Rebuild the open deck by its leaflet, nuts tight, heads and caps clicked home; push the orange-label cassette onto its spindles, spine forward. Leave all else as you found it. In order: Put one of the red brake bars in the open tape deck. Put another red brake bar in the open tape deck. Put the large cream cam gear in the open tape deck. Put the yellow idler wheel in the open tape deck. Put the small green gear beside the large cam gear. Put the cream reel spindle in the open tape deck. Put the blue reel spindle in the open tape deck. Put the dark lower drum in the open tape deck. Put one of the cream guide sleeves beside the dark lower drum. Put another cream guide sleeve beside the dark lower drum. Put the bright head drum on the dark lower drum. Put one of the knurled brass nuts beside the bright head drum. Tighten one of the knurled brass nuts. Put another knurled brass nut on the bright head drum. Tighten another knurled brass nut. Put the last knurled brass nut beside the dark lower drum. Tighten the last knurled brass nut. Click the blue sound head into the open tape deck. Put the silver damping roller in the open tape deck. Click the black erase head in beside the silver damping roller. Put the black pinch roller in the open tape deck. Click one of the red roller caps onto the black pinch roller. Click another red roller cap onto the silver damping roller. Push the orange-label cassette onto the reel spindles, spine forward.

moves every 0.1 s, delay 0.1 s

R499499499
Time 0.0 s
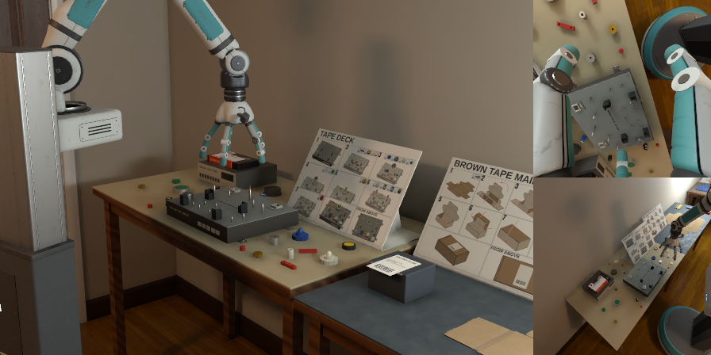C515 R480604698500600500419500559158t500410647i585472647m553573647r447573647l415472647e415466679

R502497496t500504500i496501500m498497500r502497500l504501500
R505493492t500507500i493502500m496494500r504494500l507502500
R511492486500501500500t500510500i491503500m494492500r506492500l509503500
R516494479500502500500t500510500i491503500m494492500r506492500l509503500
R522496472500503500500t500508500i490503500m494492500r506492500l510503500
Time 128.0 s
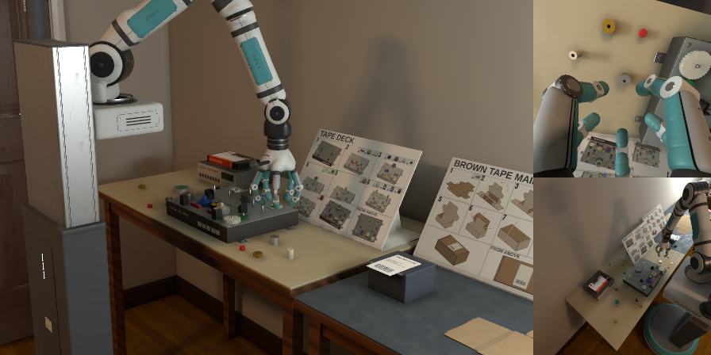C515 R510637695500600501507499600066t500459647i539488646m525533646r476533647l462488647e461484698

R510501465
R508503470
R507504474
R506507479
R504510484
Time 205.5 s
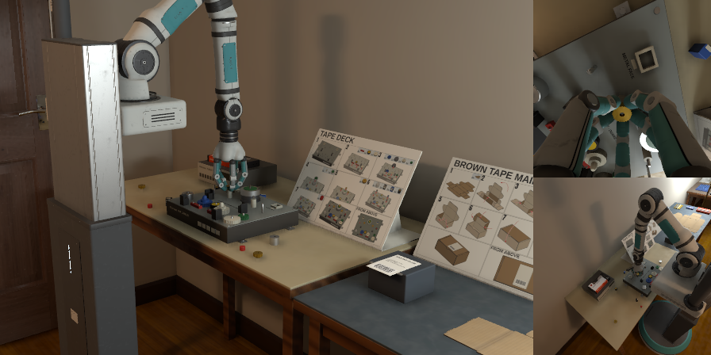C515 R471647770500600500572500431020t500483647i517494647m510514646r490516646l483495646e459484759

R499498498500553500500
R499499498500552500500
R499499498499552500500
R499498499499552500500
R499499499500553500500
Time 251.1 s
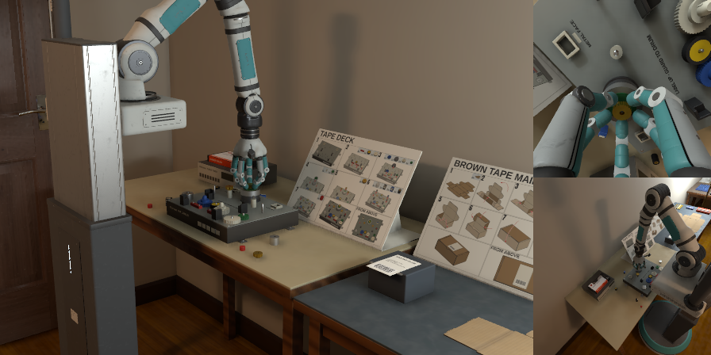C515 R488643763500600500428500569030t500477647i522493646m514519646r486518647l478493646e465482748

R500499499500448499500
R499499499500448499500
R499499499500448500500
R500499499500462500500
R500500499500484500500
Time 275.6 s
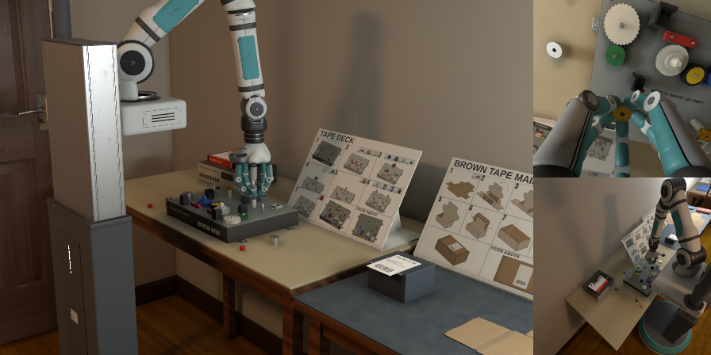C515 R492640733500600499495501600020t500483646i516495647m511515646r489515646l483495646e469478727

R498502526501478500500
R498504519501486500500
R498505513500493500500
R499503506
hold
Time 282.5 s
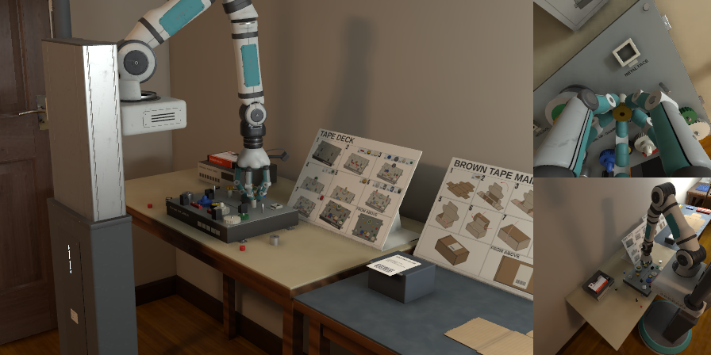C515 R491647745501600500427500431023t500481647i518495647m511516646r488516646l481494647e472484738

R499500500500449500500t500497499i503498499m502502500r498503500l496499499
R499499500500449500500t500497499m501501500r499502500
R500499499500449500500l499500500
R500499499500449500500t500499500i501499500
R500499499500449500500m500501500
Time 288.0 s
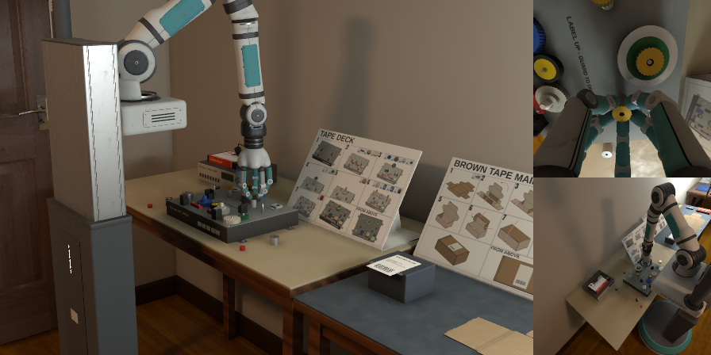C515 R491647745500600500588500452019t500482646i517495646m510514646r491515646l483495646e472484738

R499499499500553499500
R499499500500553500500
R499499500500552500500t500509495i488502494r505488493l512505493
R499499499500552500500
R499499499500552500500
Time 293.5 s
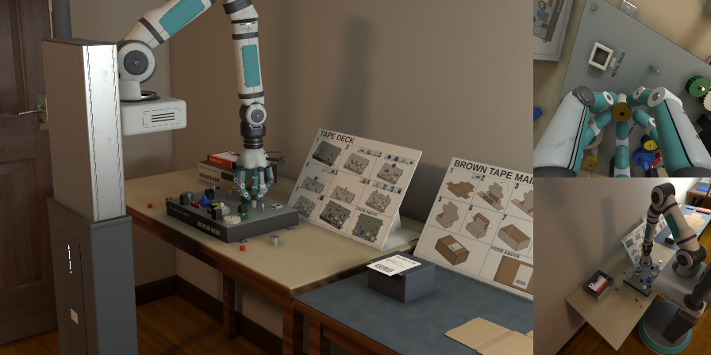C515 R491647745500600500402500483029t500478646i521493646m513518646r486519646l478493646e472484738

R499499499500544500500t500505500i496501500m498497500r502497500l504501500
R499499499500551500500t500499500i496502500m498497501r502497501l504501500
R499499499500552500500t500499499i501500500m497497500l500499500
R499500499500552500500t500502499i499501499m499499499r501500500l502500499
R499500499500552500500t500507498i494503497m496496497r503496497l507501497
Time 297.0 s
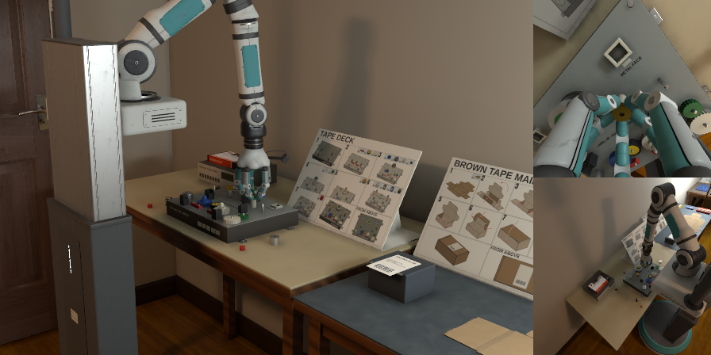C515 R491647744500600500414500449019t500483647i517495646m510514646r489515646l482496647e472484738

R499499500500498500500t500505497i493501497m496496497r502494497l506503497
R499499500500497500500t500499500i500499500m500499500r500499500l500499500
R499499500500494500500m500501500r499500500l499500500
R499499500500489500500t500499500i501500500m500501500r499501500l499500500
R499499500500473500500m500501500
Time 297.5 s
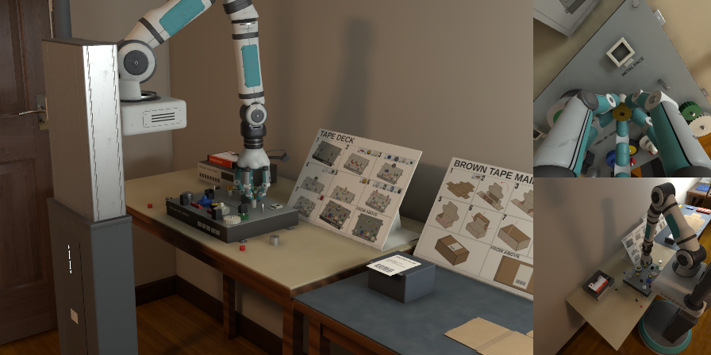C515 R491647745500600500418500443022t500481647i519495647m511516647r489516647l481494647e472484738

R499499499500457500500t500499499i501499499m501501499r499501499l499500499
R499499499500450500500t500496500i503498499m503503499r498503500l497499500
R499499499500449500500
R500499500501449500500m501501500r499502500
R500500499501449500500
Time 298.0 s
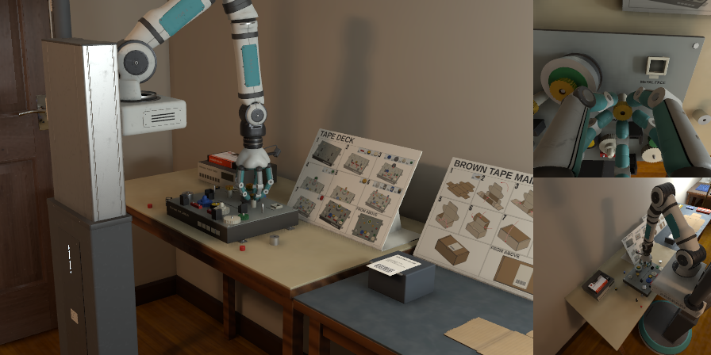C515 R491647745500600500487500401030t500477647i522493646m513519646r487518647l478494647e472484738

R500500499500447500500
R499499499500448500500t500501499l500499499
R499499500500449500500m501500500
R500499499500450500500l500499500
R500499499500449500500
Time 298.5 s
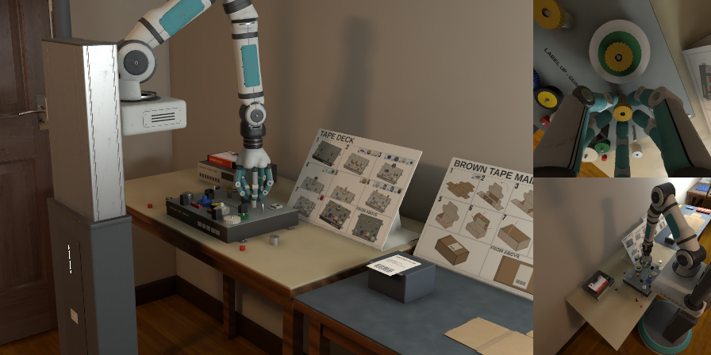C515 R491647745500600500575500434029t500477646i522493646m513518646r487519646l478493646e472484738

R500499499500449500500
R499500499500449500500
R499500499500449500500
R499499499500449500500
R500499500500449500500
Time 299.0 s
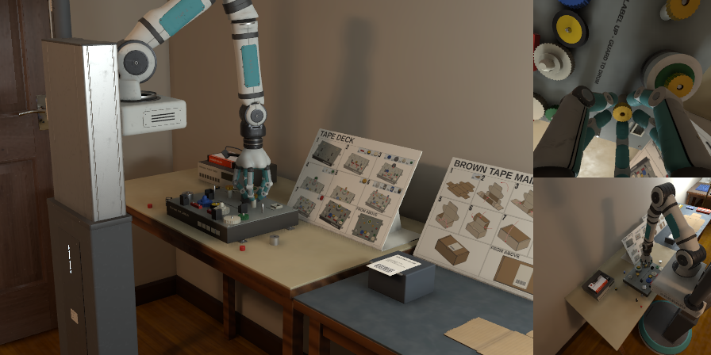C515 R491647744500600500597500525029t500477646i522493646m514518646r487519646l478493647e472484738

R500499500500449500500
R499500499500449500500
R499499499500449500500
R499499499500449500500
R500499499500449500500
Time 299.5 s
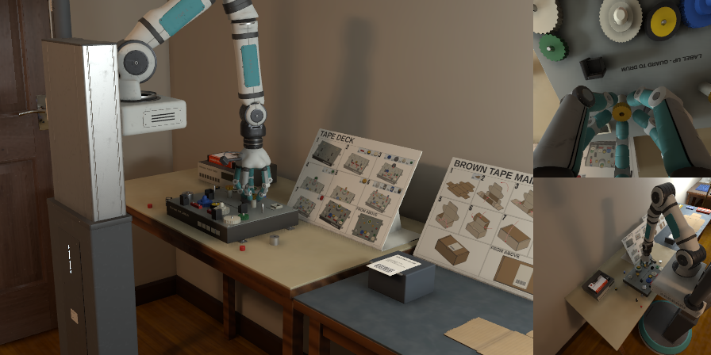C515 R491647745500600500534500594029t500477646i522493646m514518646r487519646l478493647e472484738

R500500499500449500500
R500500499500449500500
R499499500500449500500
R499499500500449500500
R499499499500449500500
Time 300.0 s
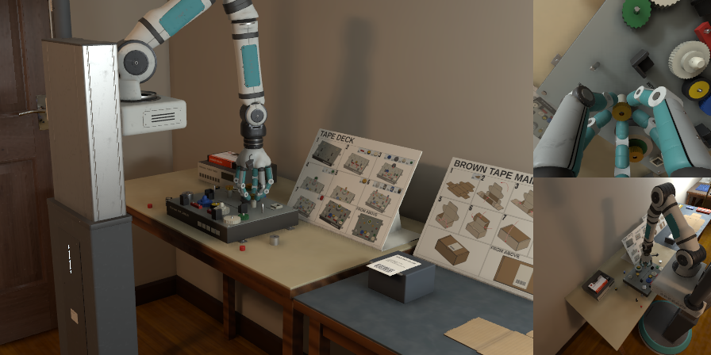C515 R491647745500600500441500581029t500477646i522493646m514518646r487519646l478493647e472484738

R500499499500450500500
R500499499500450500500
R500500499500449500500
R499500499501454500500
R499499499501473500500
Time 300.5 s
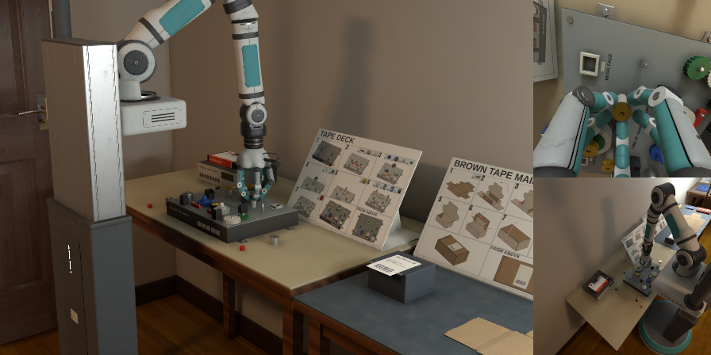C515 R491647745500600500400500498029t500477646i522493646m514518646r487519646l478493647e472484738

R500499499500491499500
hold
hold
hold
R499499499500505500500t500501500i499500500m499499500r500499500l502501499
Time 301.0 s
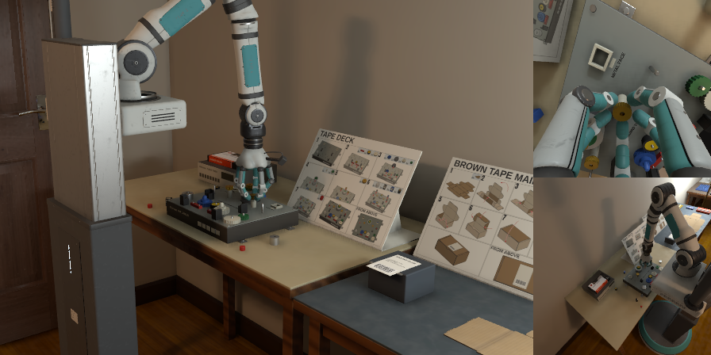C515 R491647745500600500402500482029t500477646i522493646m514518646r487519646l478493647e472484738

R499499499500513500500t500504501i496501501m497497501r502496501l505502500
R499499499500528500500
R499499499500543500500t500505500i495501500m497496500r503496500l505501500
R499500500500550500500t500501499i494502499m496495499r504495499
R499500499501551500500i494502499m499499499r504495499l501500499
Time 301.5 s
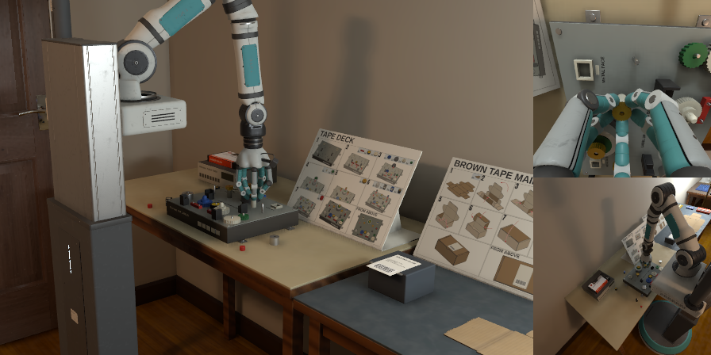C515 R491647745500600500405500532022t500481647i518494647m511515647r489515647l481495647e472484738

R500499499501551500500t500505497i495502497m497496497r502496497l506501497
R500500499500551500500t500510496i491504494m494492494r505492494l511503494
R500500499500551500500t500512495i487505491m491488492r508487491l517504491
R500499499500551500500l516503492
R499499499500551500500i487505493
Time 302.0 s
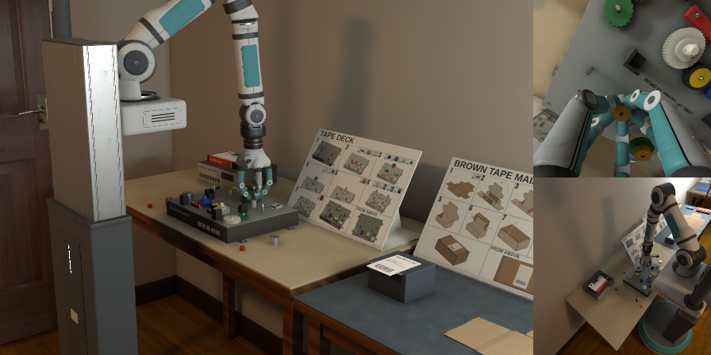C515 R491647745500600500474500597019t500482646i516494646m511514646r490515647l482496646e472484738

R499499499500551500500l515501492
R499499499500551500500i488505493m491489493
R499499499500551500500
R499499499500551500500
R499499499500551500500
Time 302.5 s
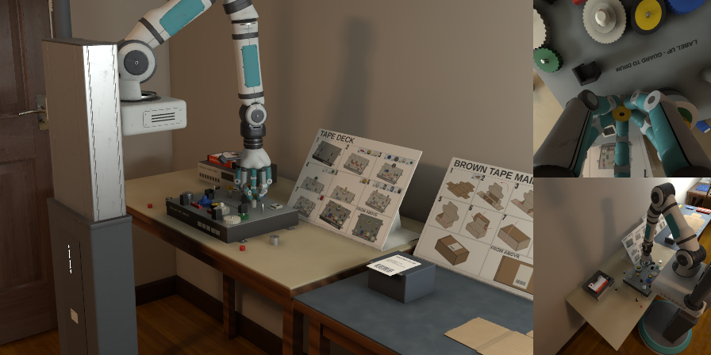C515 R491647745500600500565500576019t500482647i517495646m510515646r490515647l483496646e472484738

R499499499501551500500
R499499499501551500500
R499499499500551500500
R499499499500551500500
R499499499500551500500
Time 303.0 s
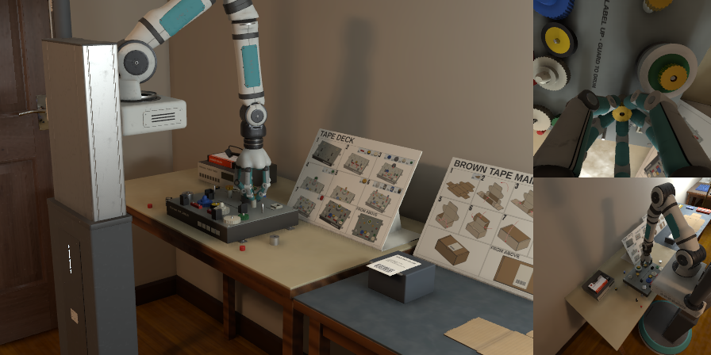C515 R491647745500600500599500489019t500483647i517495646m510515646r490515647l483496646e472485738

R499499499500551500500
R499499499500551500500
R499499499500551500500
R499499499500551500500
R499499499500551500500
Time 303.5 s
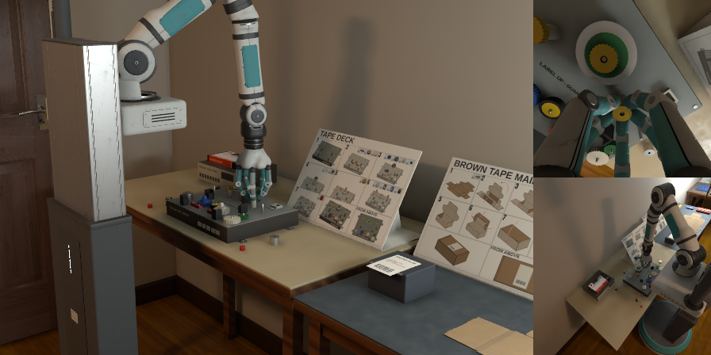C515 R491647745500600500546500411019t500482647i517494646m510515646r490514646l483496646e472485738

R499499499500551500500
R499499500500551499500
R499499500500551499500
R499499499500551500500
R499499499500551500500i488506493r507487492l515500493
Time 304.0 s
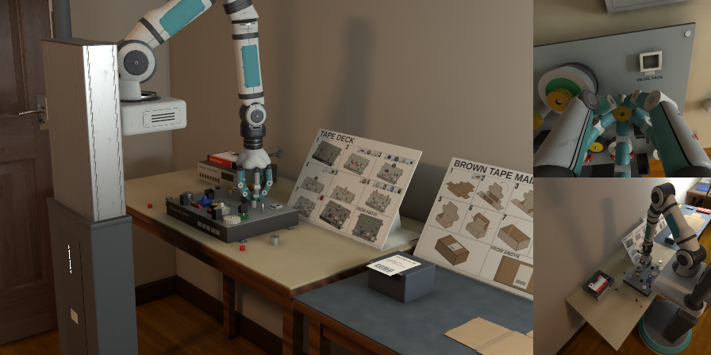C515 R491647744500600500452500412019t500482647i517494646m510514646r490514646l483496646e472485738

R499499500500546500500
R499499500500527500500
R499499500500509500500
hold
hold
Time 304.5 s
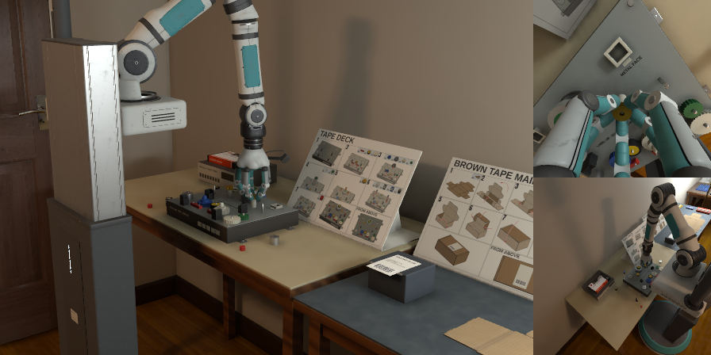C515 R491647745500600500414500449019t500482647i517495646m510514646r490514646l483495647e472485738

R499499499500498500500t500507496i491504495m494492495r505491495l511501495
R499499499500497500500t500502499i497501499m498497499r502497499l503500499
R499499500500494500500t500499500i501500500m500501500r500501500l500500499
R499499500500489500500m500501500l499500500
R499500500500473500500m500501500r500501500
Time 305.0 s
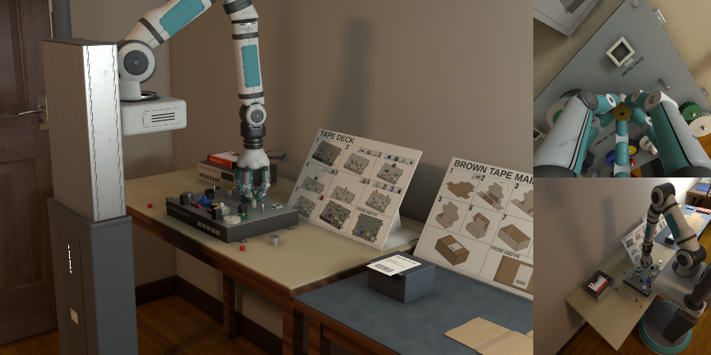C515 R491647745500600500418500443022t500480647i519494647m511516647r489515647l482494647e472484738

R500500499500457500500t500500499i500499500m501501500r499501500l499500500
R500499499500450500500t500497499i502498499m503502499r498503499l497499499
R499499500500449500500t500496499i503498499
R499499500500449500500t500497500l497499500
R500500499500449500500i501500500
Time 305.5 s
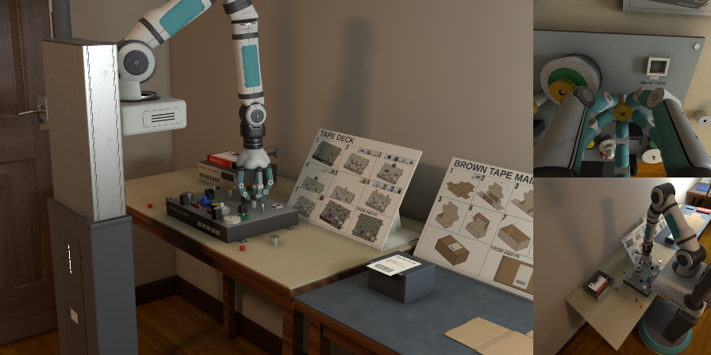C515 R491647745500600500487500401028t500477646i521493646m513518646r487517646l479494646e472485738

R500500499500449500500r500501501
R500499499500449500500t500501500
R499499499500449500500
R499499499500449501500
R499499499500449501500i500500501
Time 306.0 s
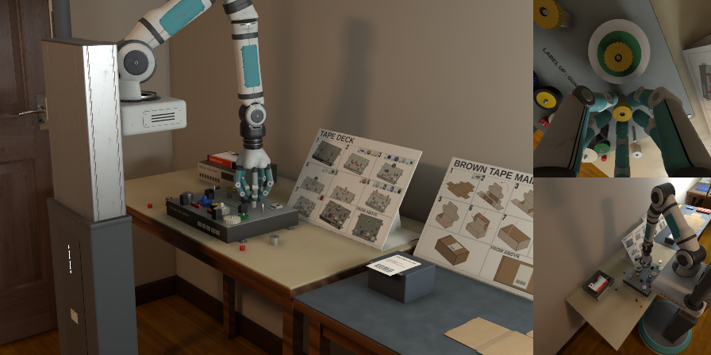C515 R491647745500600500575499434030t500477646i522493646m514518646r487519647l478493647e472485738

R500499499500449500500
R500500499500449500500
R500500500500449500500
R500499500500449500500
R499499499500449500500
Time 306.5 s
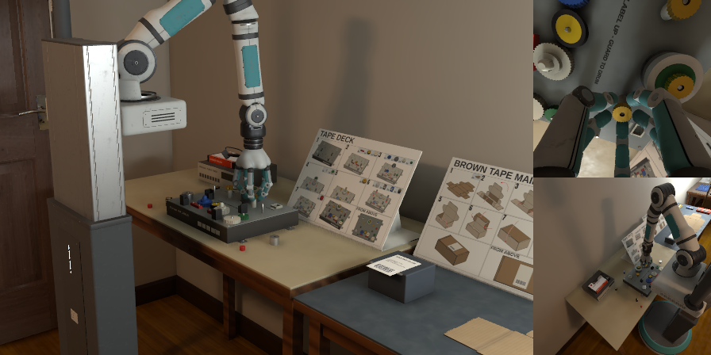C515 R491647745500600500597500525029t500477646i522493647m514518646r487519647l478493647e472485738

R499499499500449500500
R500499499500449500500
R500499499500449500500
R499499499500449500500
R499500499500449500500
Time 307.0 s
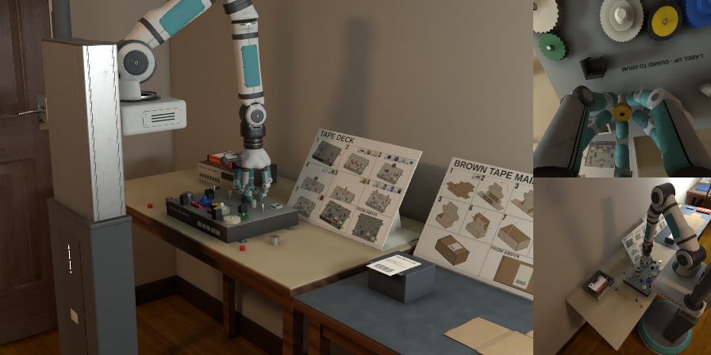C515 R491647745500600500533500594029t500477646i522493647m514518646r487519647l478493647e472485738

R499500499500449500500
R500499500500449500500
R500499500500449500500
R499499499500449500500
R499499499500449500500
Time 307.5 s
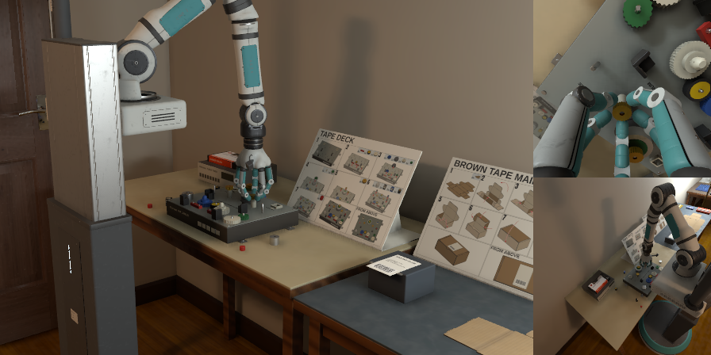C515 R491647745500600500441500580029t500477646i522493647m514518646r487519647l478493647e472485738

R500499499500449500500
R500500499500449500500
R499500499500449500500
R499499499500454500500
R499499499500473500500
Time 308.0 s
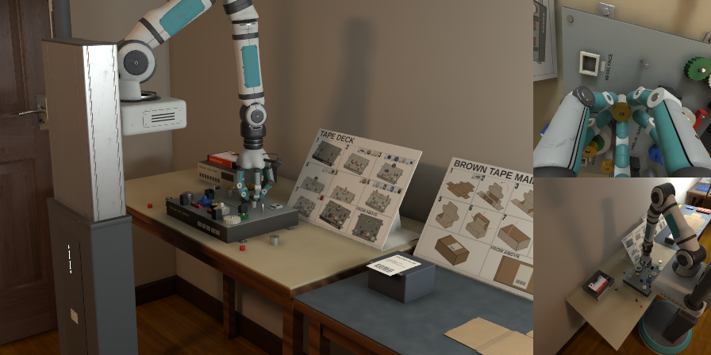C515 R491647745500600500400500497029t500477646i522493647m514518646r487519647l478493647e472485738

R500499499500491500500
hold
hold
R499500500500505500500t500502500i497501500m499499501r501498500l502500500
R499500500500513500500t500505500i494502500m497497501r503495500l505501500
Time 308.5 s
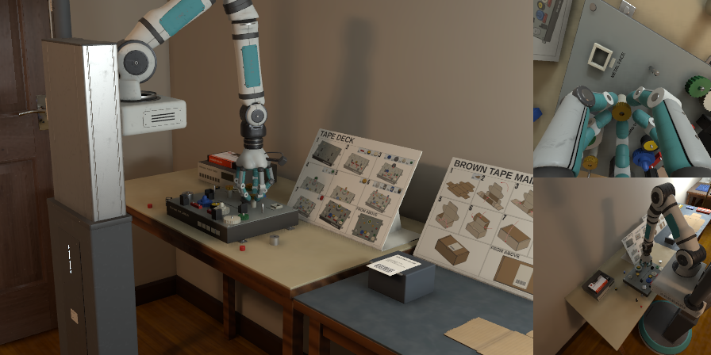C515 R491647744500600500402500482029t500477646i522493647m514518646r487519647l478493647e472485738

R500499499500529500500
R500499499500544499500i494502499m496495499r503495499l505502500
R499499499500551499500t500499500i499500499m496495499r501499499l503501500
R499499499501552500500t500502499i495502498m498497498r502496498l503501498
R499500499501552500500t500506497i490504495m495494496r505492496l508502495
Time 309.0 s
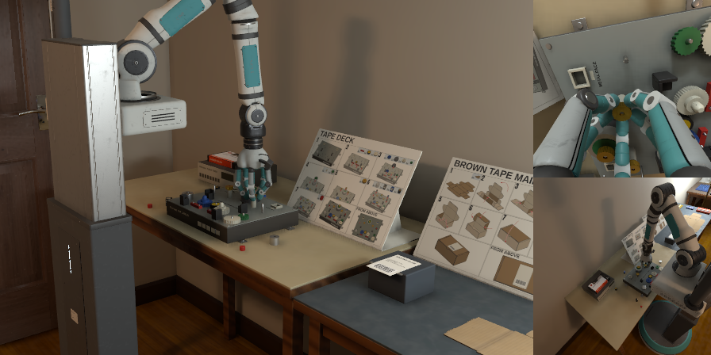C515 R491647745500600500414500550022t500480647i518493648m511515648r489516647l481494648e472485738

R499500499500552500500t500510495i485506492m492489492r508488492l513504492
R499499500500552500500t500510495i485506491m491488491r509487491l514504492
R499499500500552500500m492488492
R500499499500552500500i486507492m492489493r508487492
R500498499500552500500l513505493
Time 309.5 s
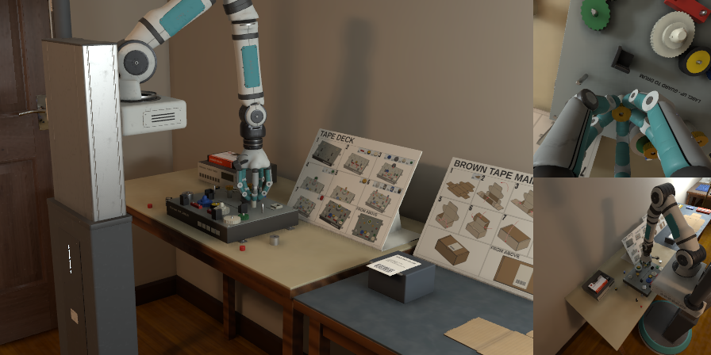C515 R491647745500600500495500600019t500482646i516493647m510514646r490515646l482494646e472485738

R499498499500552500500
R499499499500552500500
R499499499501553500500
R499498499501553500500
R499498499500552500500
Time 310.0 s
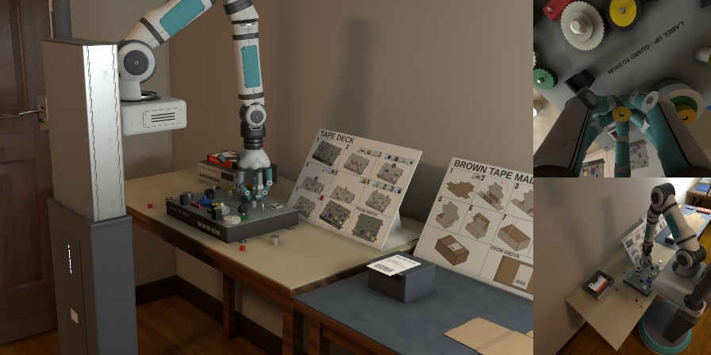C515 R491647745500600500582500558019t500482646i516493647m510514646r490515647l482495646e472485738

R499499499500552500500
R499498499500552500500i486508491
R499498499500552500500
R499499499500552500500
R499498499500552500500
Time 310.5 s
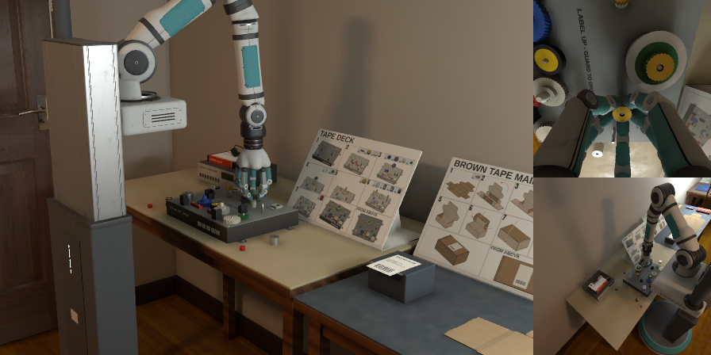C515 R491647745500600500593500463019t500483646i516494647m510514647r490515647l483495646e472485738

R499498499500552500500
R499498499500552500500
R499498499500552500500
R499498499500552500500
R499498499500552500500
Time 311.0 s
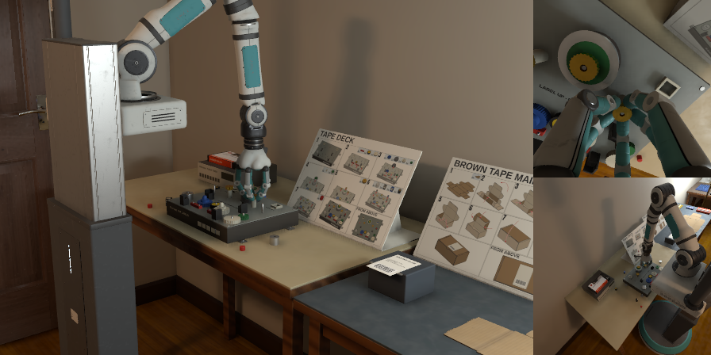C515 R491647745500600500520500402019t500483646i516494647m511514647r490515647l483495646e472485738

R499498499500552500500m491489492r508485491l512504494
R499498499500552499500
R499498499500552499500
R499498499500552500500i486510491m490490493r507485492
R499498499500539500500
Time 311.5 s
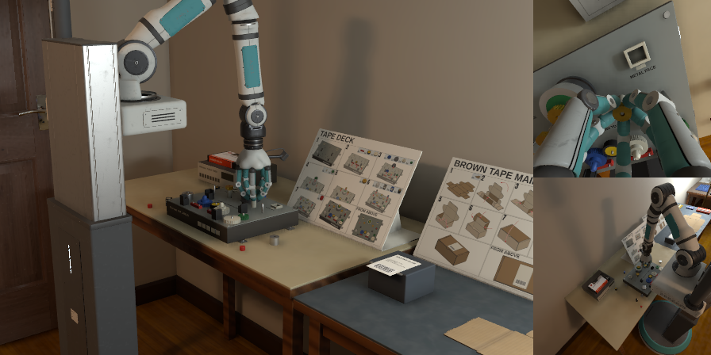C515 R491647745500600500429500429019t500482646i516493647m512513646r492516647l482497646e472485738

R499498500500518500500m487493493r504483491l513499494
Rm486495493r503482491l514497494
Ri487511491r502482491l514495494
Ri487509492m487494494r504483491l513498494
R499498500500499500500t500504498i494505496m494497497r502492496l507498497
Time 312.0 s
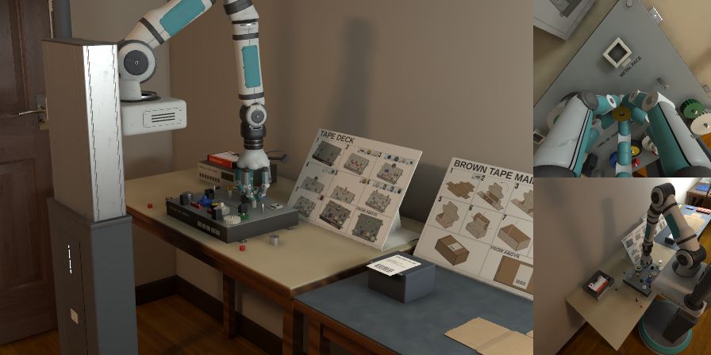C515 R491647744500600500414500450019t500482646i515493647m513511646r492516647l482498646e472485738

R499498500500498500500t500500499i499500500m501500500r501500500l500501500
R499498500500496500500t500499500i501500500r500501500l499500500
R499499500500493500500m500501500
R499499500500482500500t500499500i501501500r499500500l499499500
R499499499500466500500i501500499m500502499r498501499l498499499
